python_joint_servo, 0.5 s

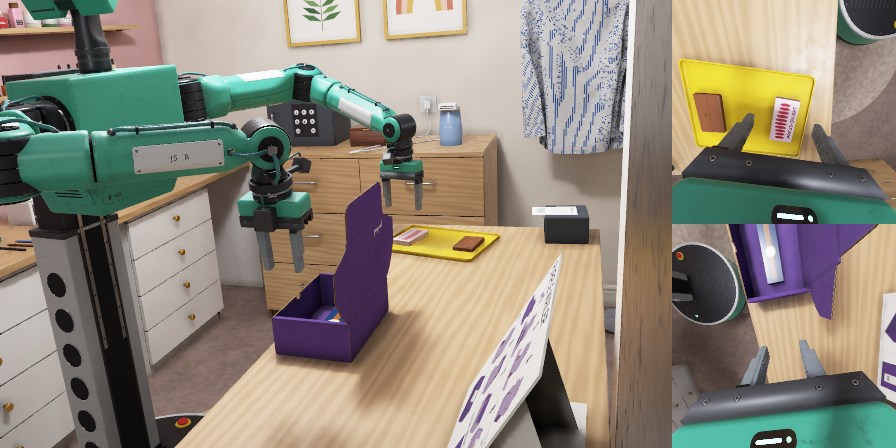R joints 91 41 -94 89 96 -83 -49, 638 -222 223, -2 12 -99, 99 12 -1, 45. L joints 94 72 -113 92 92 -71 -80, 547 520 121, 1 -1 -100, -99 16 -1, 85. Torso joints 679. Base. Camera 1219 -1079 586, -47 84 -28, 88 46 -8
right.servo_j([1.592, 0.724, -1.635, 1.559, 1.682, -1.454, -0.861])
right.gripper.move(0.045)
left.servo_j([1.646, 1.255, -1.973, 1.599, 1.597, -1.231, -1.398])
left.gripper.move(0.085)
torso.move(0.679)
base.move(0.000, 0.000, 0.000)

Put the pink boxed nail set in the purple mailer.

right.servo_j([1.592, 0.725, -1.635, 1.559, 1.682, -1.454, -0.862])
left.servo_j([1.595, 1.269, -1.966, 1.505, 1.611, -1.193, -1.504])
